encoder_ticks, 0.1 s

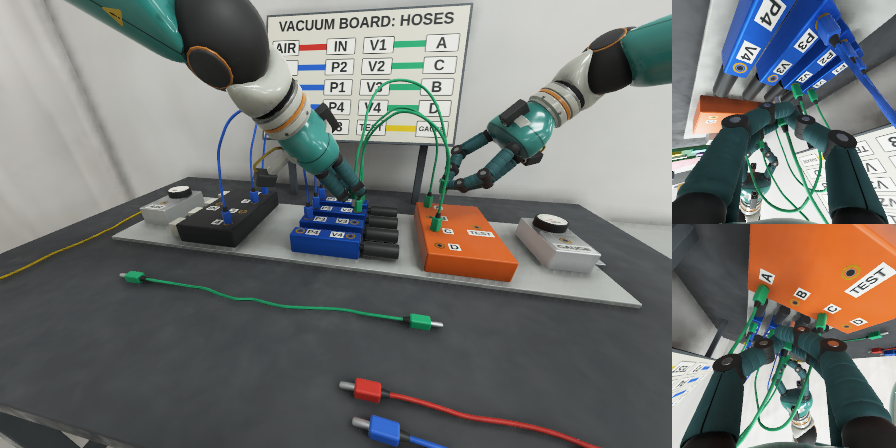R joints 75 56 -69 59 -48 65 -12, 596 -197 115, 9 69 -71, -94 -17 -29, 0, tips 0 -7 144, 12 -2 143, -12 14 147. L joints 104 43 -107 98 -128 26 129, 563 -18 114, 51 -47 -72, 85 43 31, 0, tips 0 9 144, 12 2 143, -12 -12 148. Torso joints 483. Base. Head 0 29. Camera 200 0 246, 88 0 -48, 0 -100 0
2904,2682,1258,2725,1501,2786,1916,0,0,-7,144,12,-2,143,-12,14,147,3233,2537,825,3168,590,2346,3517,0,0,9,144,12,2,143,-12,-12,148,483,0,0,2048,2049,2374

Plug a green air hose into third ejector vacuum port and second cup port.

2892,2672,1263,2727,1505,2765,1911,0,0,5,139,12,-5,141,-12,-5,140,3208,2525,839,3150,537,2349,3546,0,0,-10,134,12,11,138,-12,13,135,483,0,0,2048,2049,2374
